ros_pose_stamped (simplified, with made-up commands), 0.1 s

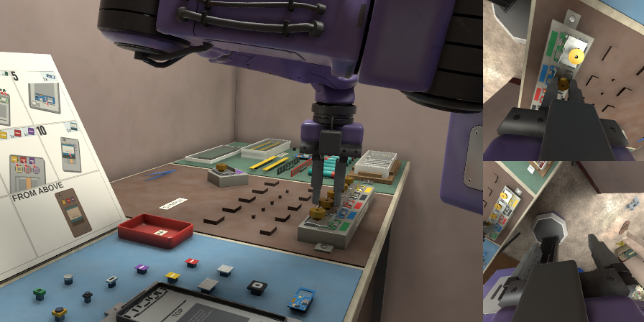R 337 -257 308, 0 0 -100, 0 -100 0, 94. L 359 115 49, 0 0 -100, 70 71 0, 23. Base. Camera -158 587 252, 84 -50 -21, -50 -86 3
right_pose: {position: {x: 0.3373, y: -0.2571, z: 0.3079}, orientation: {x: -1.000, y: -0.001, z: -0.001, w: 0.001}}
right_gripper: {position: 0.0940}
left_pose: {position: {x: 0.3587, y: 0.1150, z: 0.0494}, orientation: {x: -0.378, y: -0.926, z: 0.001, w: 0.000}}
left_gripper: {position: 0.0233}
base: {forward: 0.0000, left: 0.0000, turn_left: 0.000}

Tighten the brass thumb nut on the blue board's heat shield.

right_pose: {position: {x: 0.3377, y: -0.2571, z: 0.3077}, orientation: {x: -1.000, y: -0.001, z: -0.001, w: 0.000}}
left_pose: {position: {x: 0.3600, y: 0.1146, z: 0.0503}, orientation: {x: -0.383, y: -0.924, z: 0.003, w: -0.001}}
left_gripper: {position: 0.0122}
